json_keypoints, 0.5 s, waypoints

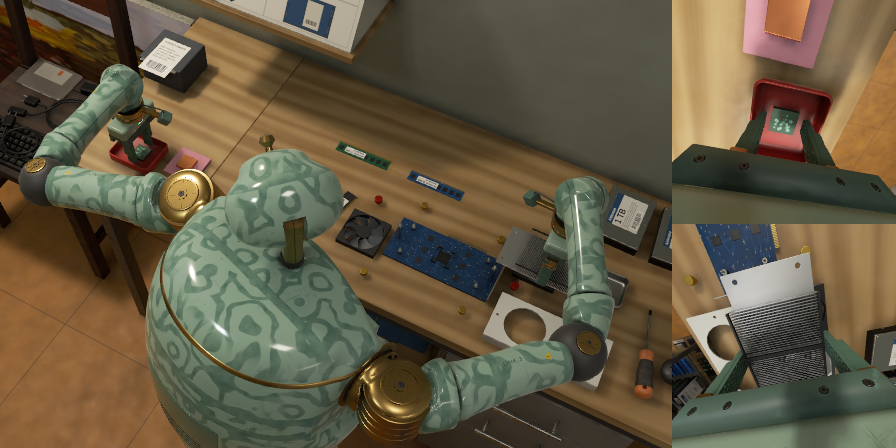R 619 -206 107, 0 0 -100, 95 31 0, 98. L 211 643 24, 0 0 -100, -95 -32 0, 48. Base. Camera -265 -467 1419, 40 39 -83, 73 -69 2
{"right": {"points": [619.1, -205.6, 226.7, 563.3, -223.7, 106.6, 675.4, -187.4, 106.8]}, "left": {"points": [211.9, 643.3, 143.8, 179.1, 632.1, 24.0, 243.8, 653.7, 23.7]}, "base": [0.0, 0.0, 0.000]}

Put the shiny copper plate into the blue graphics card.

{"right": {"points": [619.2, -205.8, 227.7, 569.2, -222.0, 107.6, 669.6, -189.5, 107.8]}, "left": {"points": [250.7, 574.5, 168.5, 218.2, 563.5, 48.6, 283.0, 585.0, 48.5]}, "base": [0.1, 0.0, 0.000]}
